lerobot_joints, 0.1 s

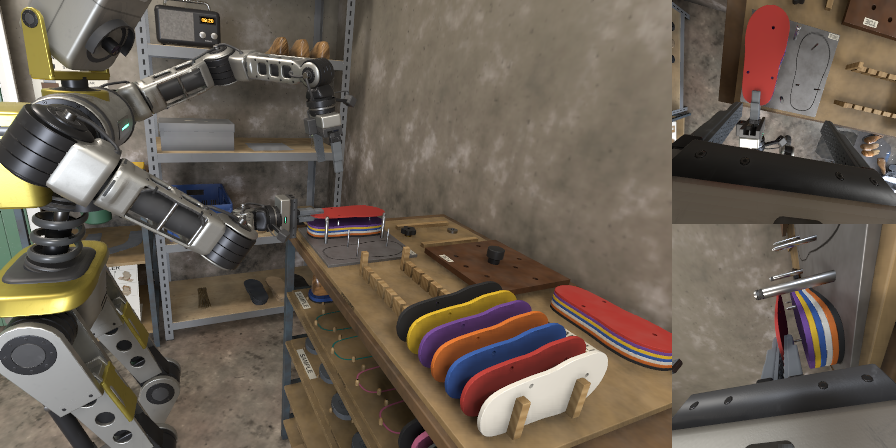R joints 53 -5 -93 72 -39 -72 11, 549 134 82, 99 16 0, 0 0 -100, 3. L joints 116 15 -109 72 -72 81 -123, 550 69 241, 21 1 -98, 7 -100 0, 110. Torso joints 430. Base. Camera 249 -863 439, 31 88 -35, 95 -31 7
{"right_j1.pos": 53.2, "right_j2.pos": -5.3, "right_j3.pos": -93.3, "right_j4.pos": 71.5, "right_j5.pos": -38.5, "right_j6.pos": -72.1, "right_j7.pos": 10.8, "right_grip.pos": 3, "left_j1.pos": 116.4, "left_j2.pos": 15.0, "left_j3.pos": -109.3, "left_j4.pos": 71.6, "left_j5.pos": -72.1, "left_j6.pos": 80.9, "left_j7.pos": -123.4, "left_grip.pos": 100, "t1.pos": 429.9, "forward.pos": 0.0, "left.pos": 0.0, "turn_left.pos": 0.0}

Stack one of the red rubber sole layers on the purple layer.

{"right_j1.pos": 52.8, "right_j2.pos": -5.3, "right_j3.pos": -93.1, "right_j4.pos": 71.5, "right_j5.pos": -38.4, "right_j6.pos": -72.0, "right_j7.pos": 11.1, "right_grip.pos": 0, "left_j1.pos": 116.4, "left_j2.pos": 15.0, "left_j3.pos": -109.2, "left_j4.pos": 71.7, "left_j5.pos": -72.1, "left_j6.pos": 80.9, "left_j7.pos": -123.3, "left_grip.pos": 100, "t1.pos": 429.9, "forward.pos": -0.1, "left.pos": 0.0, "turn_left.pos": 0.0}
